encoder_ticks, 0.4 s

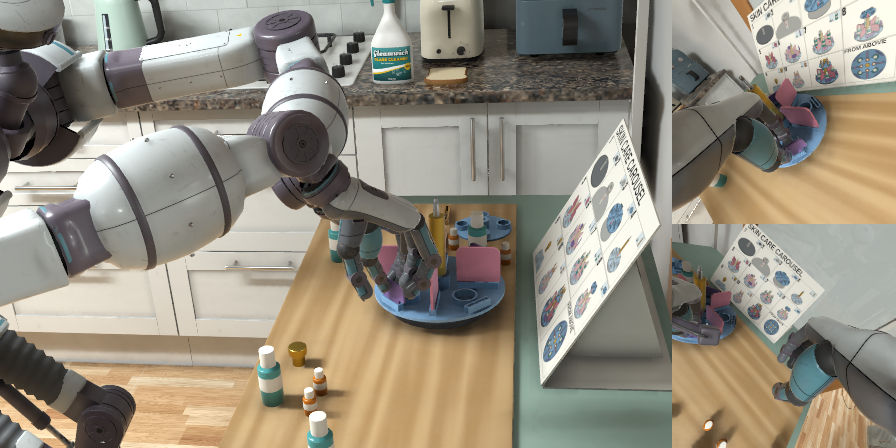R joints 135 61 -91 102 -99 64 -153, 802 -293 213, -1 0 -100, 95 30 -1, 38, tips 21 29 153, 34 87 155, 9 87 155. L joints 131 15 -102 97 62 -101 123, 773 -53 86, 5 3 -100, -74 -67 -5, 0, tips 21 -47 153, 34 -67 154, 9 -67 154. Torso joints 326. Base. Camera 963 -1377 821, -18 89 -42, 98 16 -8
3580,2742,1010,3212,924,2773,305,38,21,29,153,34,87,155,9,87,155,3541,2220,885,3156,2755,899,3453,0,21,-47,153,34,-67,154,9,-67,154,326,0,0,2048

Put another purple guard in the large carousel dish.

3580,2742,1010,3212,924,2773,305,38,22,29,153,34,86,155,9,87,155,3537,2219,883,3156,2750,901,3455,0,22,-57,150,33,-62,153,9,-62,152,326,0,0,2048
